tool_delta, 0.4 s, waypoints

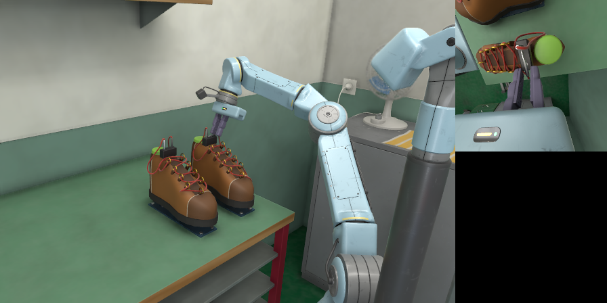R -21 360 1121, -30 90 -32, -72 1 69, 13. Base. Camera 563, 2 36 93, 100 -5 0

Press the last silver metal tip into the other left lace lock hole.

R490500502500580500500 B500500500
